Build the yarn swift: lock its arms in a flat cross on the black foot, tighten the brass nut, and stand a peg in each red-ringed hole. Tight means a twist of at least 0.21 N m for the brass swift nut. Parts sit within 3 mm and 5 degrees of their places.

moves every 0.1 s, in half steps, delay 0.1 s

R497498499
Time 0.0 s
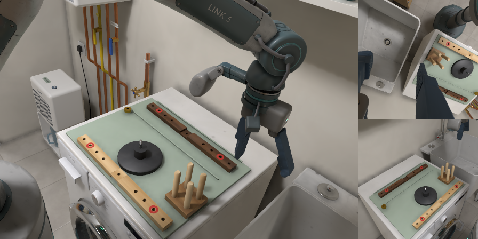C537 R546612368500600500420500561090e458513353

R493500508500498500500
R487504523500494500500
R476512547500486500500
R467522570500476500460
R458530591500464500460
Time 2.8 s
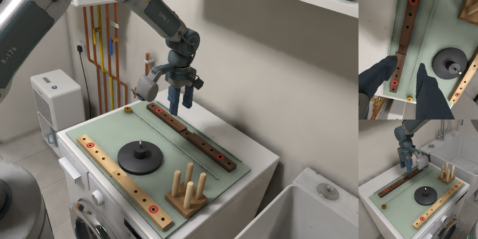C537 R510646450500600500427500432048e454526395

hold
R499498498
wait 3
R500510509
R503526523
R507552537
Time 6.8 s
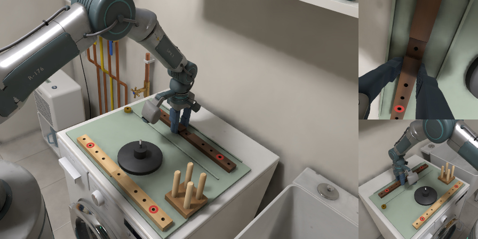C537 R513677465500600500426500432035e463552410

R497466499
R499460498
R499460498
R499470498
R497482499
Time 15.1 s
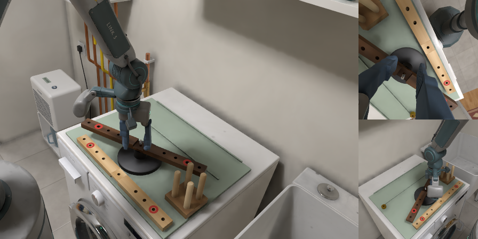C537 R476654414500600500401500512048e439509379

R506504478499574498500
R505504479500574500500
R505506479500574500500
R505506479500574500500
R506508481500574500500
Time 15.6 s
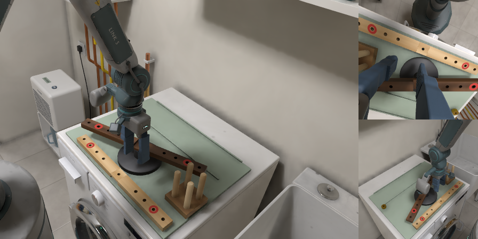C537 R478656409500600500430500571048e441509377

R505508479500574500500
R505510479499574498500
R505510479499574498500
R504512482499574498500
R506512481502574499500
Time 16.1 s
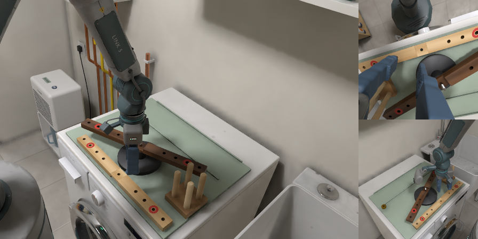C537 R480659404500600500482500598048e444510376

R506516481502574499500
R506520481499574498500
R504526482499574498500
R504530486499570498500
R500532491500550500500
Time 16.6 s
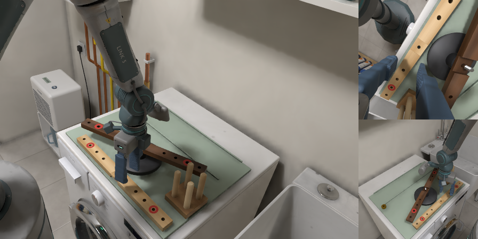C537 R482664399500600500553500585048e449513376

R498528496500526500500
R497516499
R497504499
hold
hold
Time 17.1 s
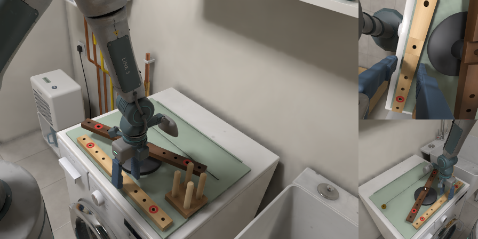C537 R482670398500600500572500569048e453517378

hold
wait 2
R497506499
R497514499
R497520499
R497520499
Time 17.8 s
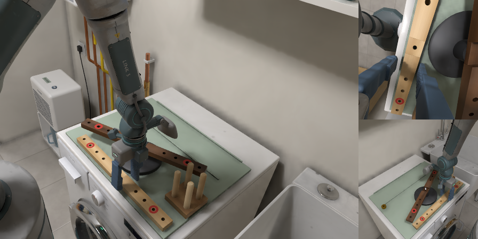C537 R482672398500600500572500570048e454518379

R497518499
R497516499
R497510499
R497502499
hold
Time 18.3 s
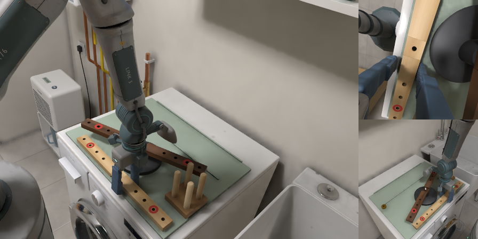C537 R482677398500600500572500570048e458521381

R497496499500500500460
R497498499500500500460
R498498501500500500460
hold
R499498498500500500465
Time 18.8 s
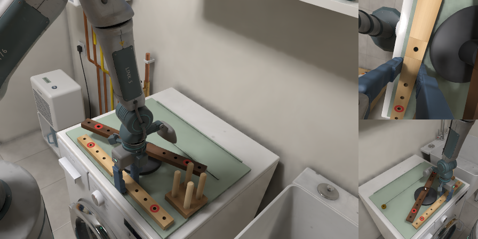C537 R482677398500600500572500570035e458521382

hold
hold
hold
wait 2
R498488501500498500500
R496478500499496498500
